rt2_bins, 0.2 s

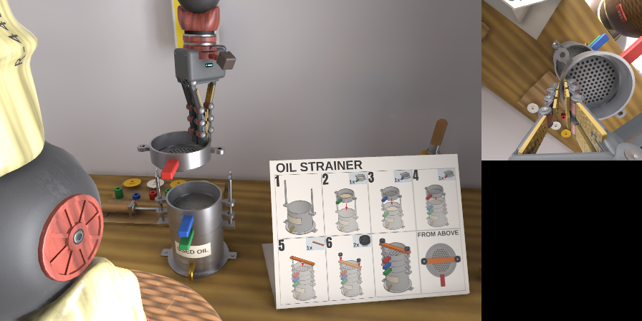R 486 26 1063, -1 1 -100, -85 53 2, 7. Camera -84 -196 1301, 87 21 -44, 24 -97 0

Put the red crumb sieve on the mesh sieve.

0 131 116 112 128 128 127 255
